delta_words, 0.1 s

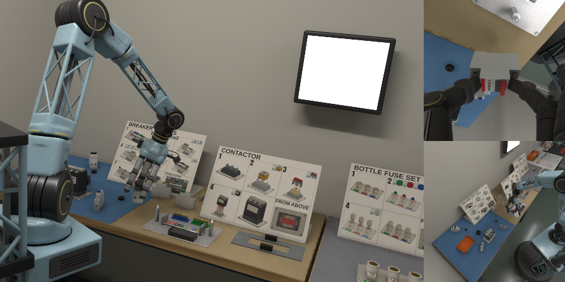R -214 535 1481, -33 94 2, 1 3 -100, 38, tips 0 -32 175, 30 103 173, 0 29 177, -30 98 175. Base. Camera 680, 2 23 97, 99 -11 0

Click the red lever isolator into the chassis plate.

R right 42 up 35 near 16 cw 7 close 15t500536485i500497502m500448472r500498501 B500500500
